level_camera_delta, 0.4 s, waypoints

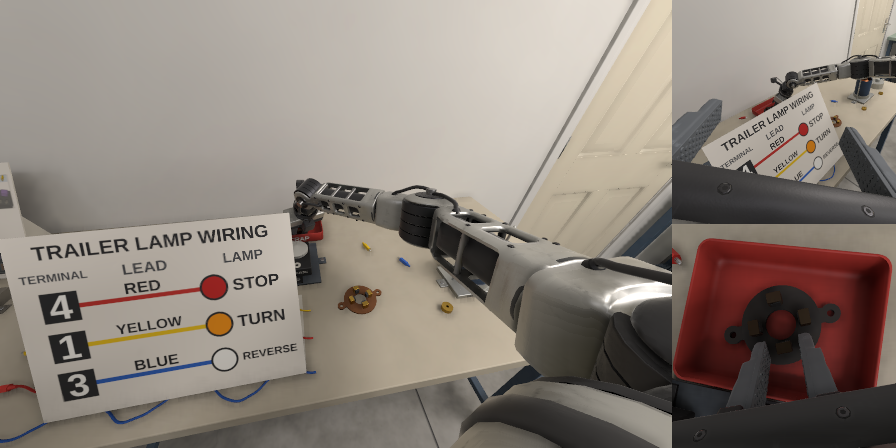R -119 445 587, -26 86 44, 86 0 51, 28. L -417 32 15, 54 18 82, 77 29 -57, 110. Base. Head -29 36. Camera 476, 0 59 81, 100 0 0

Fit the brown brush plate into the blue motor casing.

R520450490500500500500 L500500500 B500500500
